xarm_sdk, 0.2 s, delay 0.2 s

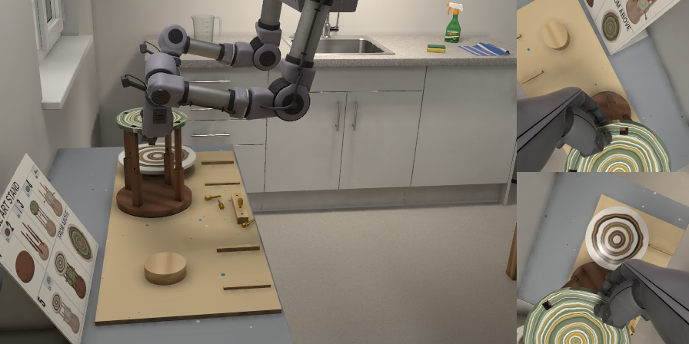R 416 -117 1069, 32 81 -49, -12 -48 -87, 8, tips 15 36 123, 22 59 125, 5 59 125, -12 43 56, -28 40 50. L 459 56 1069, 11 -87 -48, 0 -48 88, 8, tips 16 -37 123, 22 -60 125, 5 -59 125, -12 -43 56, -28 -40 51. Base. Camera 533 1659 1629, -22 -89 -39, -97 22 3
right.set_servo_cartesian([416.5, -117.4, 1068.9, -119.2, -3.2, -19.4])
right.set_gripper_position(68)
right.move_thumb(15.4, 36.5, 123.4)
right.move_index(21.5, 59.4, 125.3)
right.move_middle(5.0, 58.8, 125.1)
right.move_ring(-11.8, 42.8, 55.7)
right.move_little(-27.7, 39.9, 50.4)
left.set_servo_cartesian([459.1, 55.7, 1068.6, 118.6, -3.3, 5.6])
left.set_gripper_position(69)
left.move_thumb(15.5, -36.5, 123.1)
left.move_index(21.6, -59.6, 124.9)
left.move_middle(5.0, -58.9, 124.7)
left.move_ring(-11.8, -42.8, 56.1)
left.move_little(-27.7, -40.1, 51.0)
base.move(0.0, 0.0, 0.0)

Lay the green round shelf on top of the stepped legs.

right.set_servo_cartesian([416.5, -117.5, 1060.2, -119.5, -3.4, -19.4])
right.set_gripper_position(0)
right.move_thumb(18.8, 65.2, 109.7)
right.move_index(19.5, 39.6, 116.4)
right.move_middle(5.0, 42.0, 116.5)
right.move_ring(-11.6, 42.4, 56.0)
right.move_little(-27.4, 39.6, 50.7)
left.set_servo_cartesian([459.2, 55.8, 1060.4, 118.8, -3.3, 5.6])
left.set_gripper_position(0)
left.move_thumb(19.0, -66.1, 109.1)
left.move_index(20.6, -42.2, 117.4)
left.move_middle(5.0, -43.5, 116.5)
left.move_ring(-11.6, -42.4, 56.1)
left.move_little(-27.5, -40.2, 51.0)
base.move(0.0, 0.1, 0.0)
